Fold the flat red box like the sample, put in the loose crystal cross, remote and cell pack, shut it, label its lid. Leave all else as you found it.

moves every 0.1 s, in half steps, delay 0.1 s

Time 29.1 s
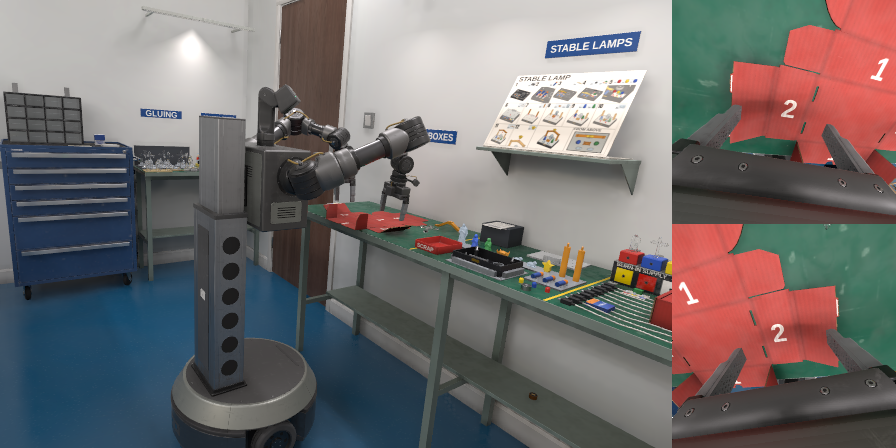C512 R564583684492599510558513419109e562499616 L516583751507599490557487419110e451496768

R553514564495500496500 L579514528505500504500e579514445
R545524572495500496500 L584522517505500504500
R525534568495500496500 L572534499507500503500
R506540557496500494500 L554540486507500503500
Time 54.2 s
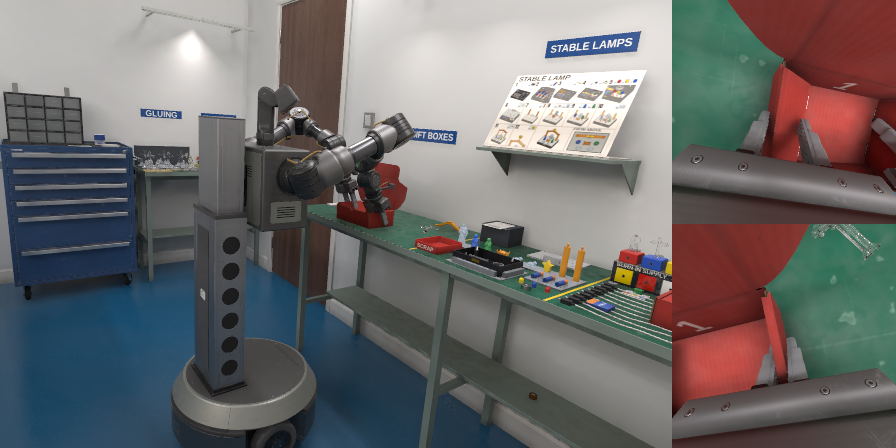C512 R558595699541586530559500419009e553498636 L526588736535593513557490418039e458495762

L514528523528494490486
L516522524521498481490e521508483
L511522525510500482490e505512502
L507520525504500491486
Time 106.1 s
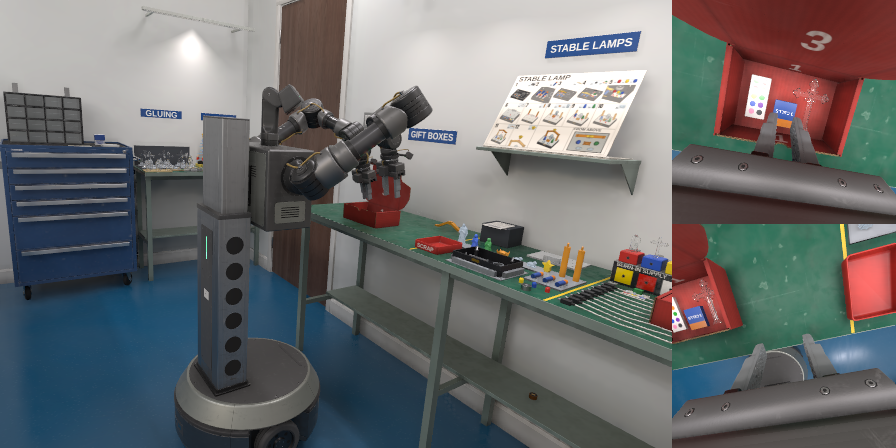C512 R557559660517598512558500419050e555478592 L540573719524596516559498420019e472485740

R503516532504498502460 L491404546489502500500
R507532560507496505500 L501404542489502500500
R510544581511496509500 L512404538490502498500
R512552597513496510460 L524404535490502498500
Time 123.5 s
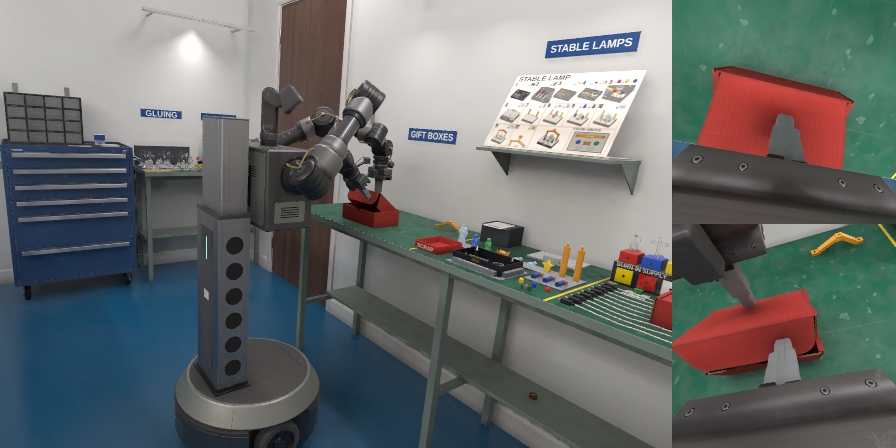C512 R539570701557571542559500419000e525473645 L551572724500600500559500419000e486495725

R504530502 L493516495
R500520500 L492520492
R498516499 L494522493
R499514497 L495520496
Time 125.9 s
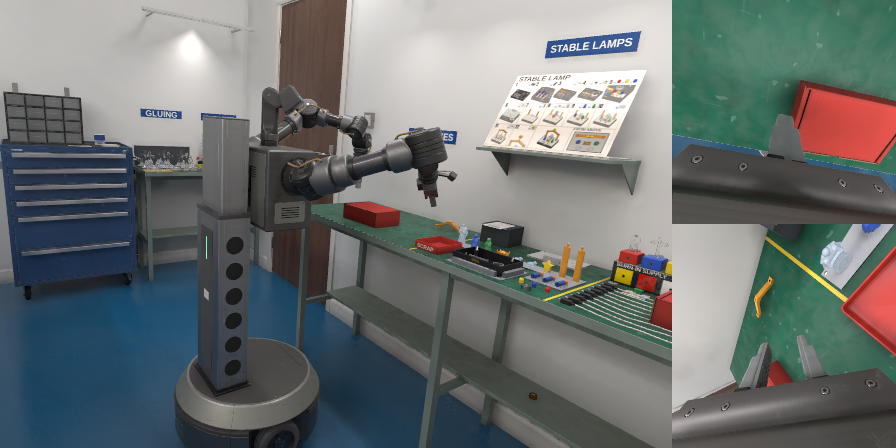C512 R599560654534571561496566425036e562508551 L530566753500600499559500419000e467486750

R603508460521518522500
R603508460521518522500e506524496
R603508460523518523500e507516503
R602508462521518522500e513518515
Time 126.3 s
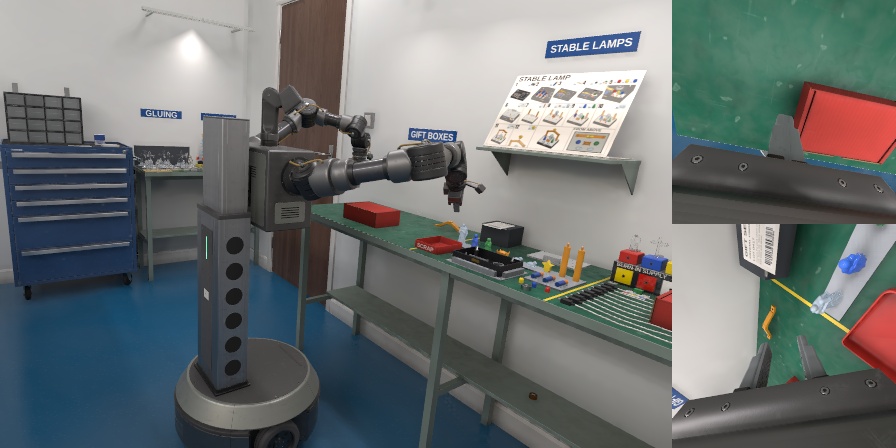C512 R620562646530567568476574437036e562516548 L529566755500600500559500419000e466486750

R599508463521518522500e518522523
R594508465519518521500e521520531
R579506469517516516500e518514530
R556504476512512512500e515512526
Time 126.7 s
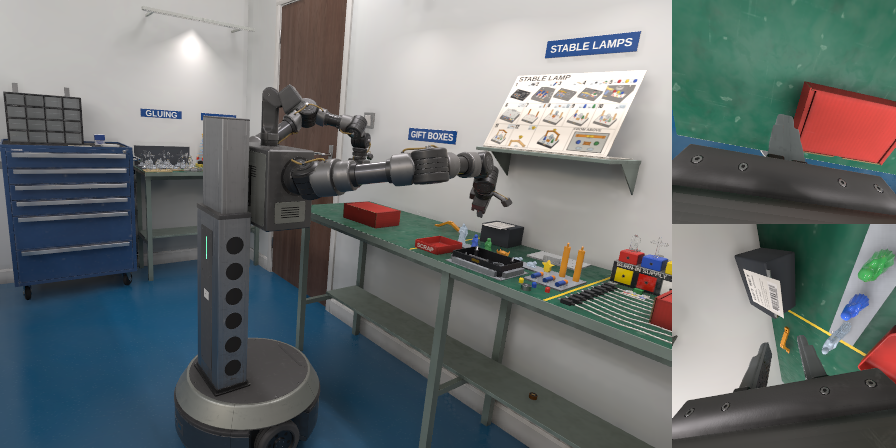C512 R641564638528562574457577452036e566519552 L529566755500600500559500419000e466486750

R532500488
R513498495
R503498499500502500500
hold
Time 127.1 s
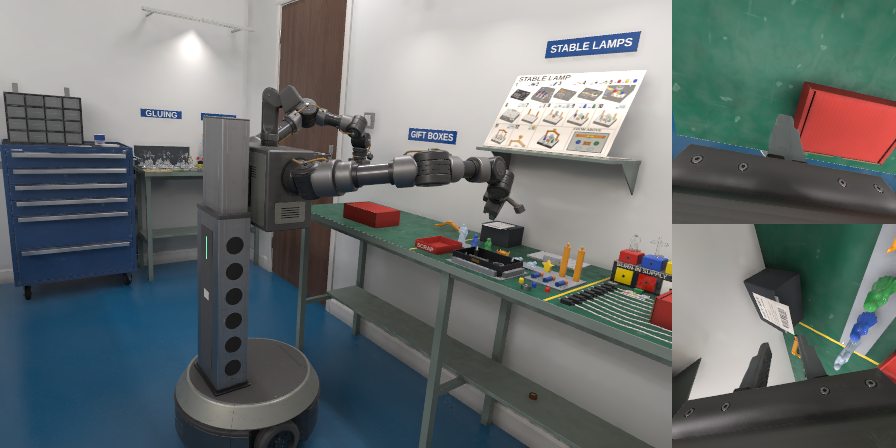C512 R649564635529559575450577459036e568521556 L529566755500600500559500419000e466486750

R500500500500500500500
hold
hold
hold
hold
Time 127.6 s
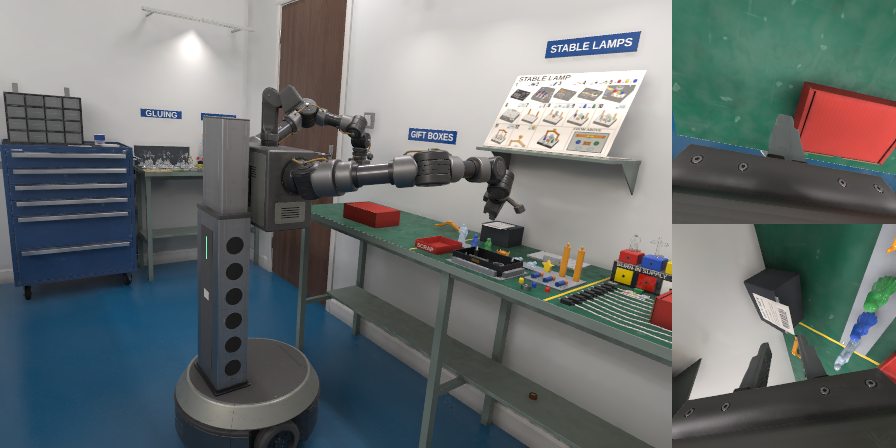C512 R649564635529559575450576459036e568521556 L529566755500600500559500419000e466486750

hold
L499500502
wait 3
R503516512
R510536528
R518558545
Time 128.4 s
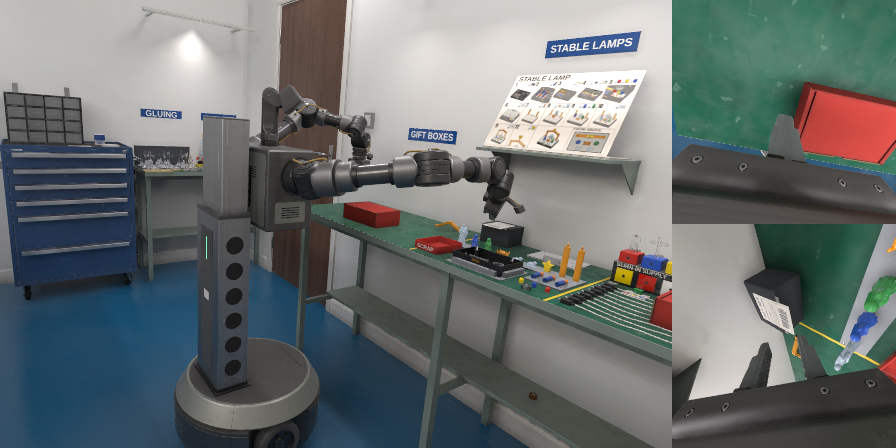C512 R649564635529559575450577459036e568521557 L529566755500600500559500419000e466486750

R522566553502500501500
R522550553
R521526546
R518506534 L498498499
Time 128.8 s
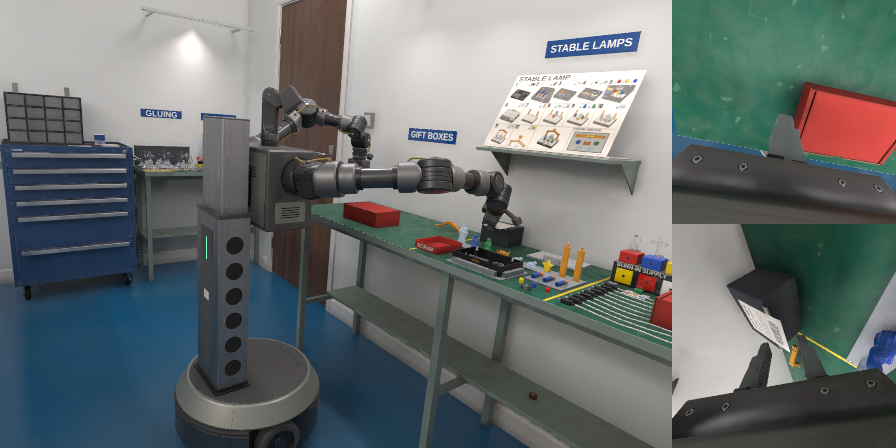C512 R653577645528559576450576459036e573527566 L529566755500600500559500419000e466486750

R514502523500500500464
R510494513
R504488506
R504484502
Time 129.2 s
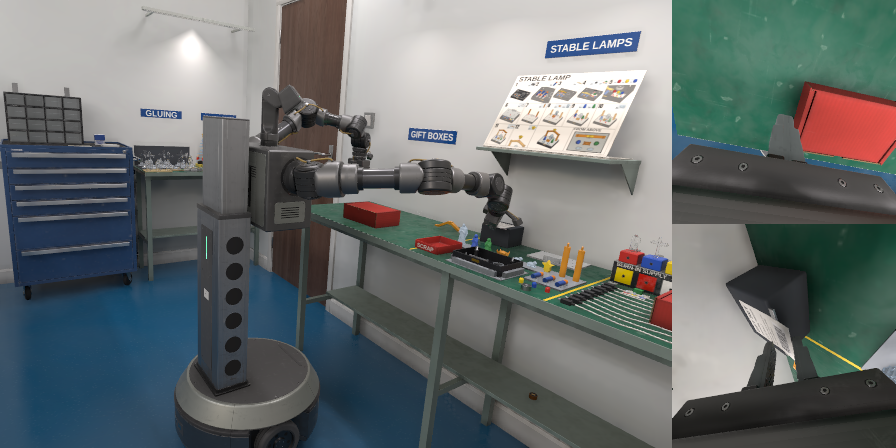C512 R656577651528559576450576459016e575529574 L529566755500600500559500419000e466486750

R502488501
R499496497
R498496499
R496488498
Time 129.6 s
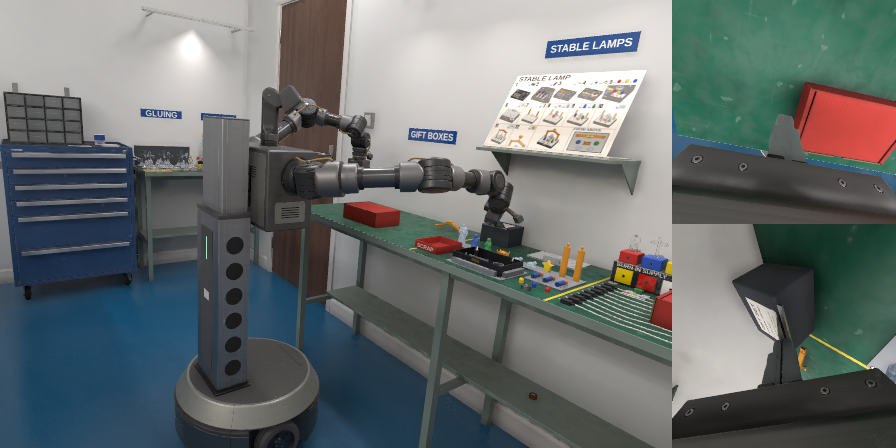C512 R657575651528559576450577459000e575528574 L529566755500600500559500419000e466486750

R493476495
R488454482
R481436470
R472422459
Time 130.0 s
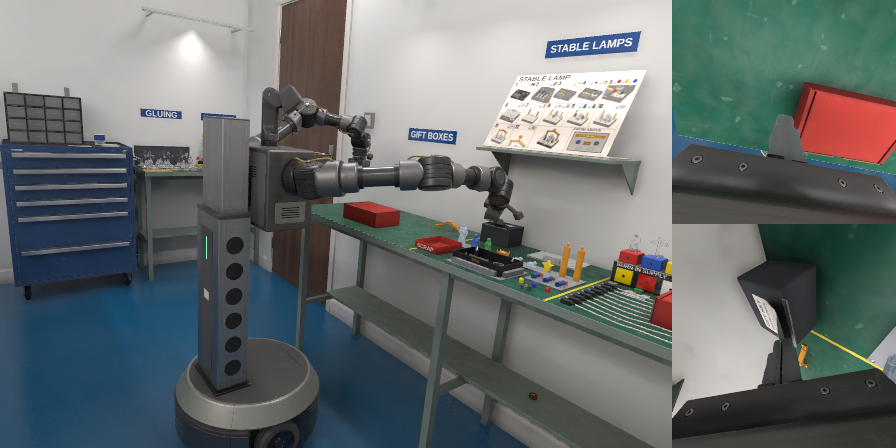C512 R655571650528559576450576459000e574525572 L529566755500600500559500419000e466486750

R462422462
R445438485e472462444
R430460515
R417482545500500500500
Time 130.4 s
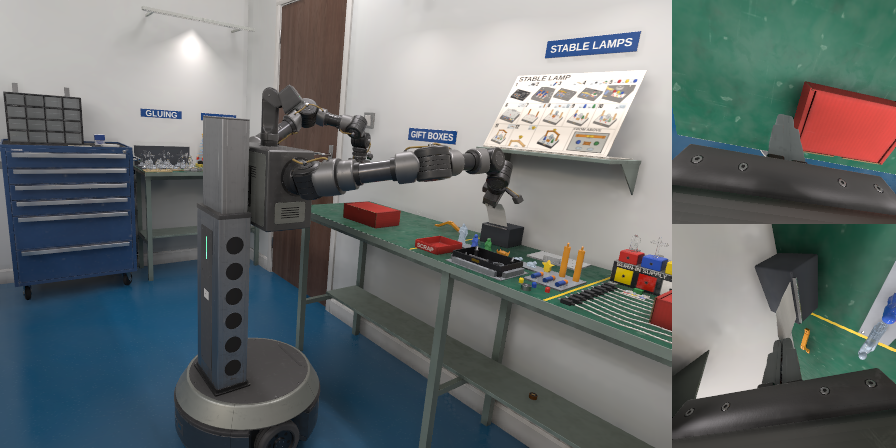C512 R648556643529559576450577460000e569517561 L529566755500600500559500419000e466486750

R409494563
R403502571500502500500
R403502571e497494497
R403502571e500486509
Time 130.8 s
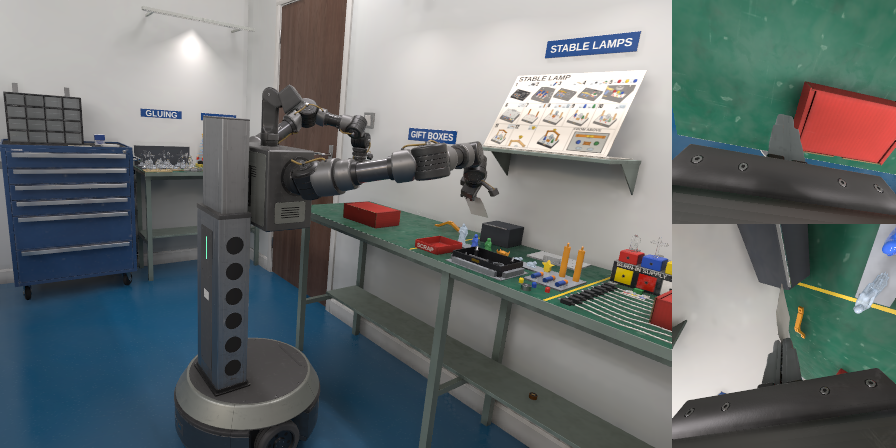C512 R630554654529559576450577460000e566516555 L529566755500600500559500419000e466486750

R405500572500500500500
R403502571
R403502571
R403502571500500500500e509474545
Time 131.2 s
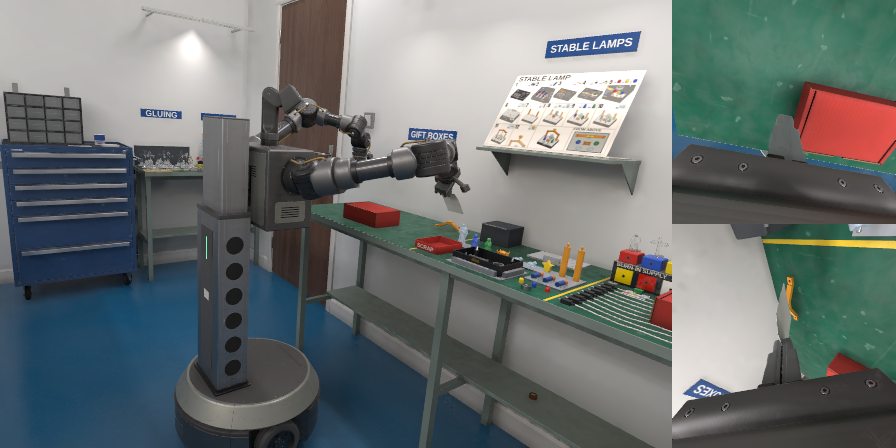C512 R611554668530558575449577461000e567513558 L529566755500600500559500419000e466486750

R405500572e508466556
R403500571500502500500e508464567
R403502571e507464575
R406502570e503462584
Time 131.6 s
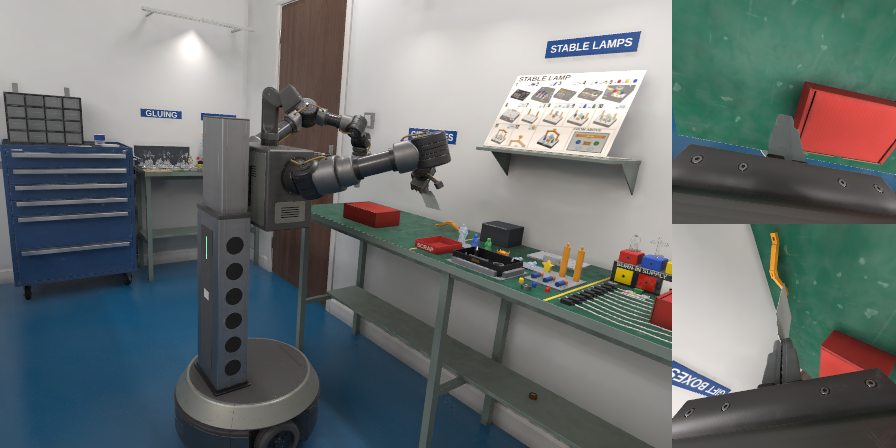C512 R591555683531558575449577461000e568507569 L529566755500600500559500419000e466486750

R406502570e498460595
R404502569499502502500e492456603
R403500571e482452612
R406500570e472452614
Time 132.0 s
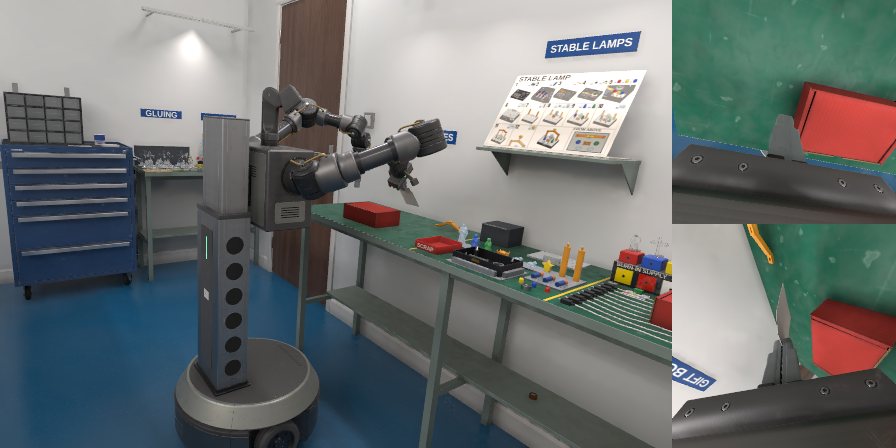C512 R572555697532559575448577462000e568499588 L529566755500600500559500419000e466486750

R404502569e463454619
R409502567500502500500e456458616
R416500563e449462611
R435500548
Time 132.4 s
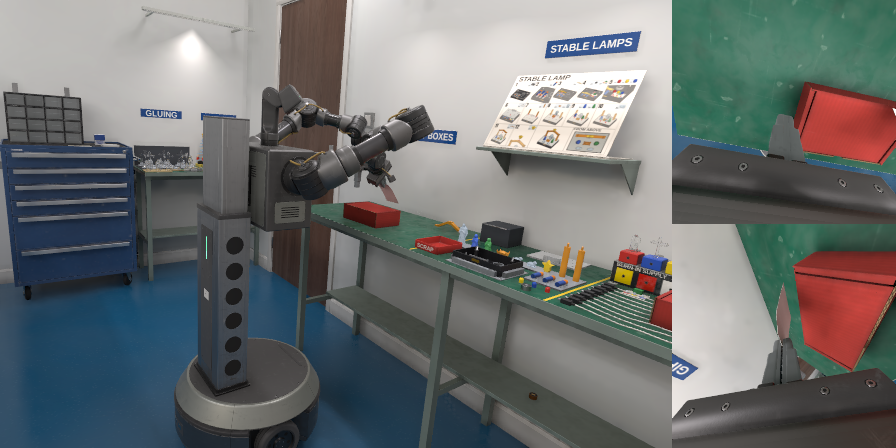C512 R555555709532559574448576462000e561490611 L529566755500600500559500419000e466486750

R456500531
R479502513
R494500504
hold
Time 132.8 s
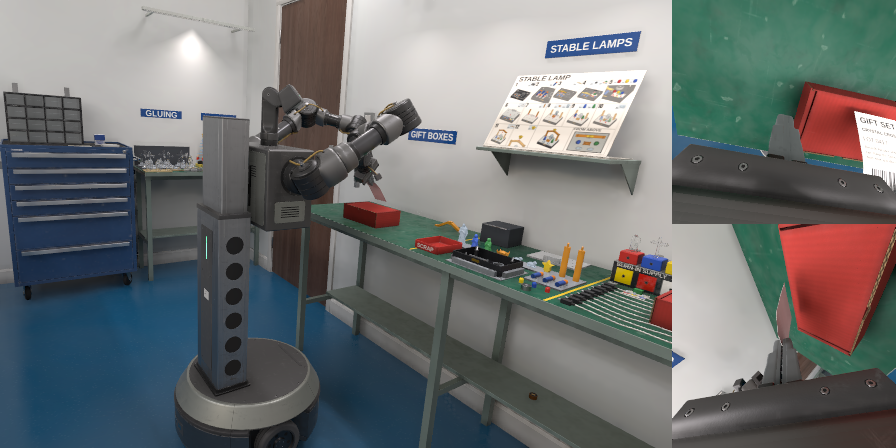C512 R543556718533559574448576462000e554486624 L529566755500600500559500419000e466486750

hold
hold
R504526502501496498500
R504552502501494498500 L502500496
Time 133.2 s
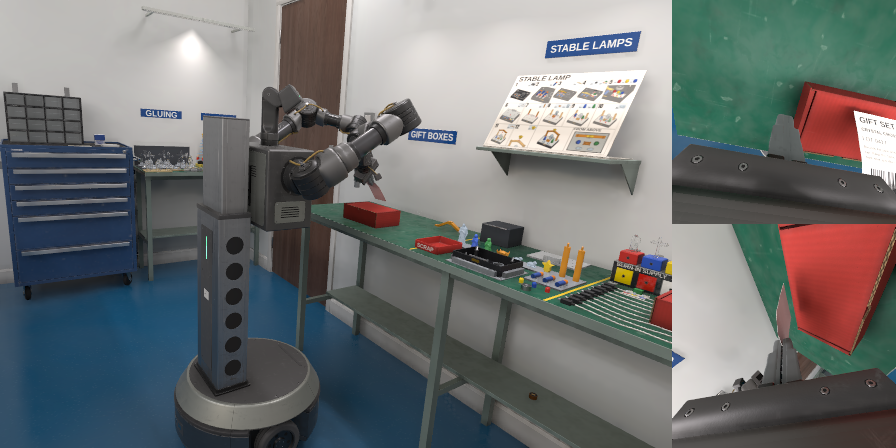C512 R543556718533559574448576462000e554486624 L529566755500600500559500419000e466486750

R494564493 L515504485496498498500
R480556485e506524522 L530508465495498496500
R474552480e500518526 L548512440491498492500
R477550483e499520528 L563516421489498491500
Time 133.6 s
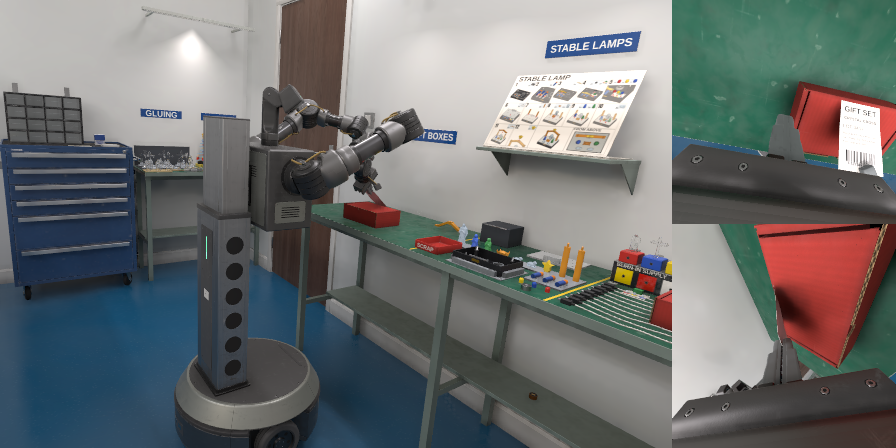C512 R541567717531558575449577461000e558493627 L532567752501600498559498420000e467487749

R485546489 L572522411489496491500
R496536494 L571530413490498493500
R499518497 L561540424492498494500
L549548438
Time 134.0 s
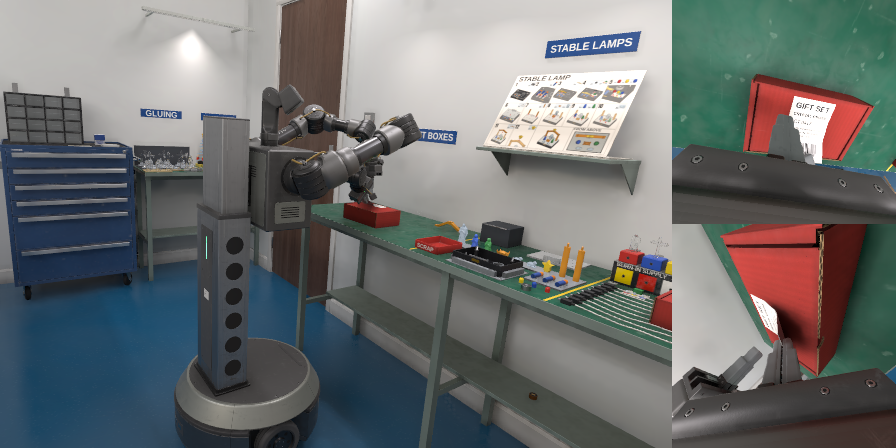C512 R538576715531558575449577461000e558498632 L546571735507599491560488421000e476493744

L530546461
L512538481
L504528495
R498500499500500500514 L500518500e500504504
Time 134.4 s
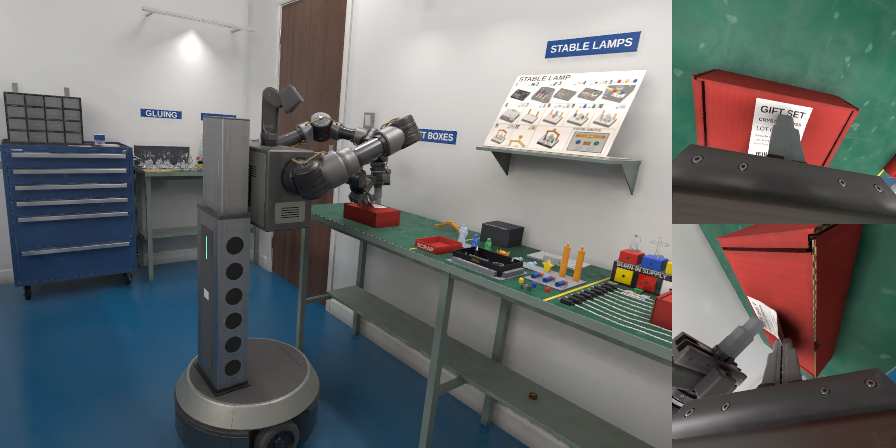C512 R538576715531558575449577461000e558498632 L553580726508599489561486422000e483500739

L499510502
R498500499
R492500494
R485500489
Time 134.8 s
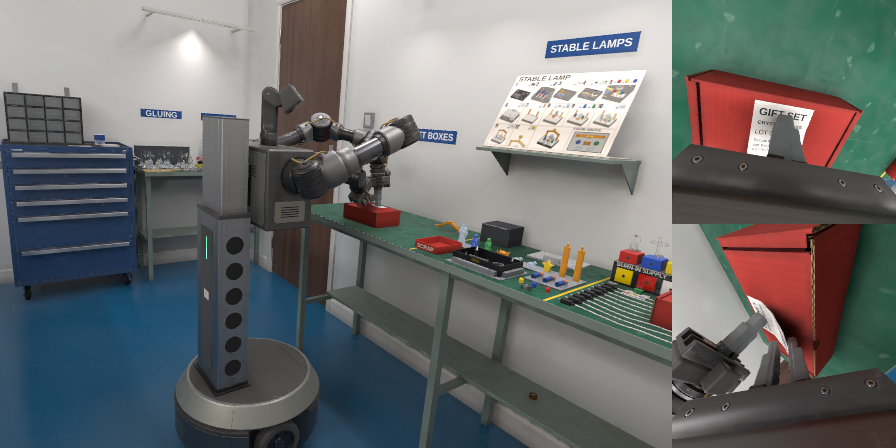C512 R538576715531558575449577461012e558498632 L553581726509599489561486422000e483500739

R479500484
R479498482 L497508501
R494492478497500503500 L495496498
R513486471496500505540 L486484492
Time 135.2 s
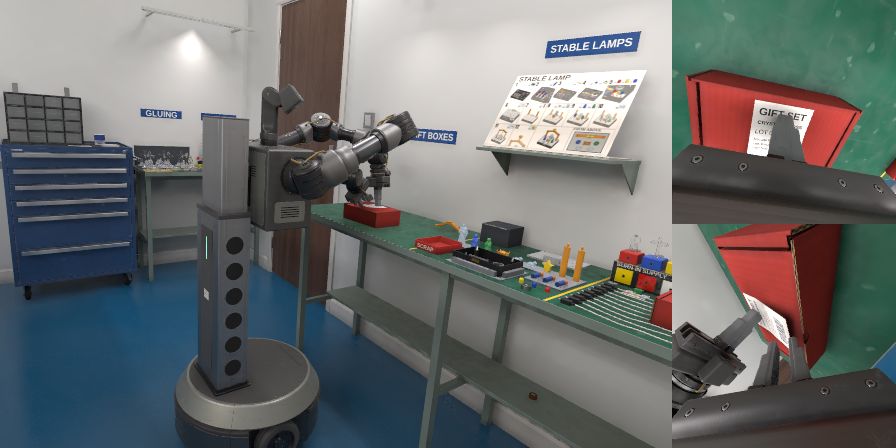C512 R534576711531558575449577461014e555495635 L553581726509599489561486422000e483500739

R534474452494500508540 L468484477
R552464431493500510540e547494368 L456492466
R567460422493500512533e545502341 L466506472
R573464418491500511500e536514337 L486514487
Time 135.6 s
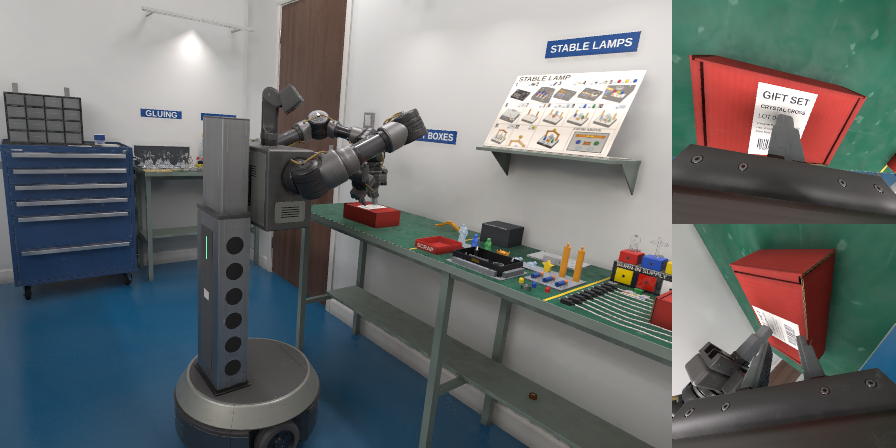C512 R540571702528563573445573458041e561493618 L547579722509599489561486422000e480497743

R579468419492500509500e527522339 L498520499
R582468418492500509500e513526346 L500516500
R579468419493500510500e501528358 L493496497
R578468421493500510500e490526373 L484482491
